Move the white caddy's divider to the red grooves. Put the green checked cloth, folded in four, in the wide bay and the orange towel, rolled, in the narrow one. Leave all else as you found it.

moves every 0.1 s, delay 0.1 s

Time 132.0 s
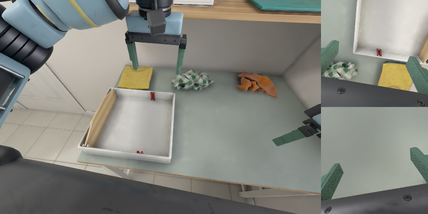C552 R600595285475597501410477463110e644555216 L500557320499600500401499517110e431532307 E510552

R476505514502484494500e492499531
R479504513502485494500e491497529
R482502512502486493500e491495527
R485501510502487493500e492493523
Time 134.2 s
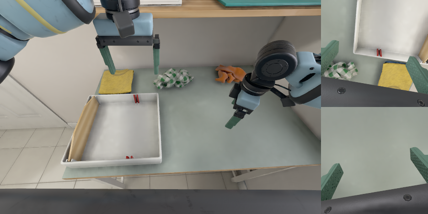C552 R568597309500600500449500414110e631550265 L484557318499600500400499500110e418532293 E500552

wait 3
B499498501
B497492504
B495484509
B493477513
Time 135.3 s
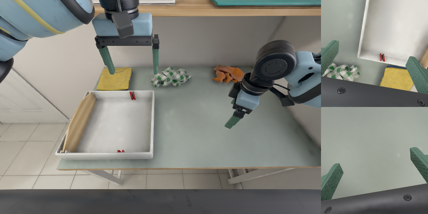C552 R568597310500600500449500414110e630550265 L484557318499600500400499500110e417532294 E500552

hold
hold
hold
hold
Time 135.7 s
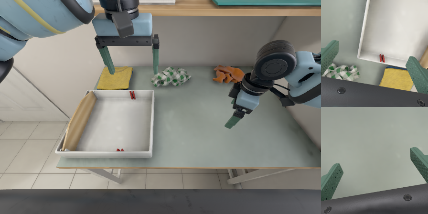C552 R569597309500600500449500414110e631550265 L484557318500600500400500500110e418532293 E500552

hold
hold
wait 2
L501500499500500499500
L503501498499499498500
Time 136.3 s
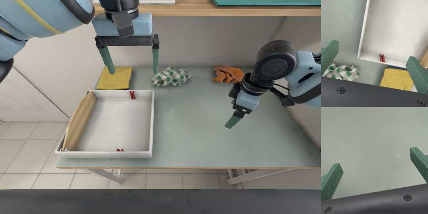C552 R568597309500600500449500414110e631550265 L484557318499600500400499500110e418532293 E500552

L505501497498498497500
L507501496497497495500e497499499
L509501494497496493500e494498498
L511500492496496491500e495502499
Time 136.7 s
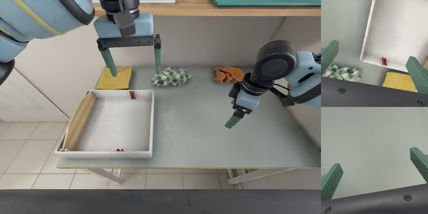C552 R568597309500600500449500414110e631550265 L486557317504600497400504497110e418532293 E500552

L513501490494495490500e494505499
L515500488492493489500e492504498
L517497486491492488500e493502498
L519495485490491487500e493502498
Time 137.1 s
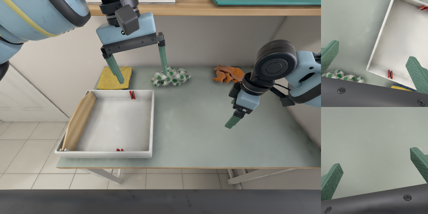C552 R568597309500600500449500414110e631550265 L493557312522597489403520485110e414533292 E500552

L520493484488490485500e490503497
L521490482485489484500e490504497
L521485481483487484500e490506497
L521482482481486484500e488506496
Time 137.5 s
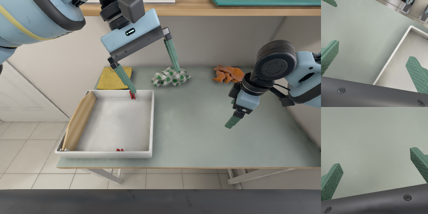C552 R568597309500600500449500414110e631550265 L501554305542588478412534468110e411534291 E500552

L520478483478485484500e489504496
L519473484475484484500e487506495
L517469486473484484500e487508495
L514466490470483484500e488507495
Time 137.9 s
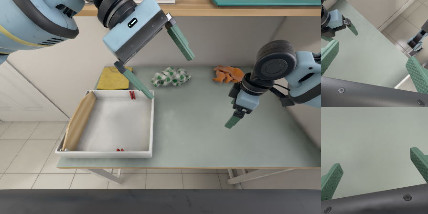C552 R568597310500600500449500414110e631550265 L510545297568565465432538437110e406536290 E500552

L512463495467483485500e487505494
L509460500464483485500e486505493
L505460506462483486500e486507493
L501461512460483486500e487508493
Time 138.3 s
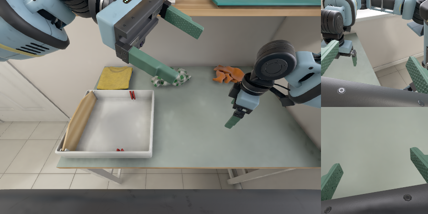C552 R568597310500600500449500414110e631550265 L515528295588529463459511410110e400539287 E500552

L497463519458484487500e486507492
L492466525456484487500e485508491
L488472531454484487500e486509491
L485479537452485487500e485507490
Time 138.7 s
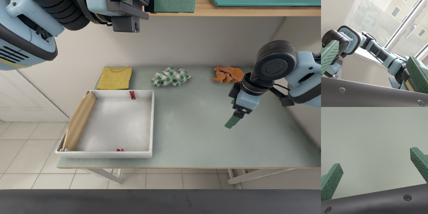C552 R568597309500600500449500414110e631550265 L514512303598492481480457412110e394541284 E500552

L481487541452486487500
L478497543452486487500
L475506543452485487500
L472516542451485488500
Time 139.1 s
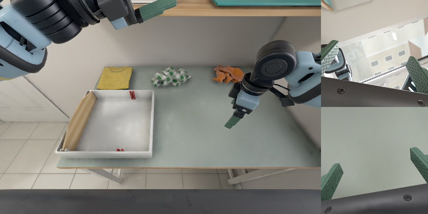C552 R568597309500600500449500414110e631550265 L506506320594472518482411459110e388544279 E500552

L470526538452485488500
L469535534453485488500
L468544529453484488500
L467550521454483489500
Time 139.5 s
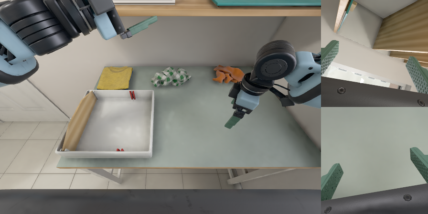C552 R568597310500600500449500414110e631550265 L493517337581484556466409524110e382545274 E500552

L466554512456482490500
L466556504458482492500
L467558497459482493500
L467557489461481494500
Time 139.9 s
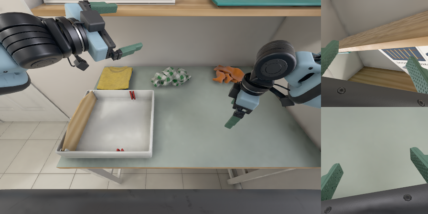C552 R568597309500600500449500414110e631550265 L479540343563519575442448562110e377548269 E500552

L467556481463481496500
L469552474465481498500
L470548469467482500500
L471543466469483501500
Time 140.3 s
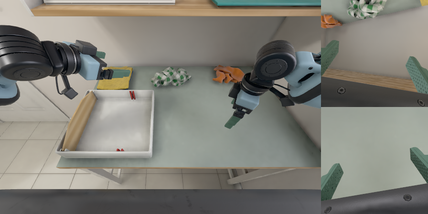C552 R568597309500600500449500414110e631550265 L463567333542562567419493558110e372549262 E500552

L472538463471483502500
L473533462473484504500
L475527462476485505500
L477522463478486505500
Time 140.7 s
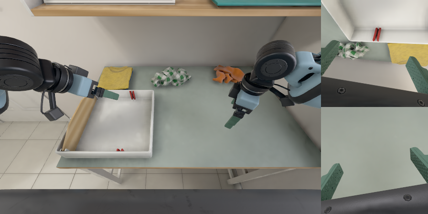C552 R568597309500600500449500414110e631550265 L452582319527585546408509537110e370550259 E500552

L478518464480488506500
L480514466483490506500
L482511469485491506500
L485508473487492505500
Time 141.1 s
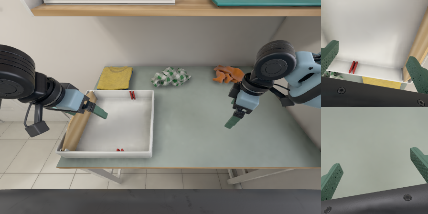C552 R568597309500600500449500414110e631550265 L442590303512597523402509516110e368549255 E500552

L487505477489493505500
L489504480490495505500
L491503484492496504500
L493502488494497503500
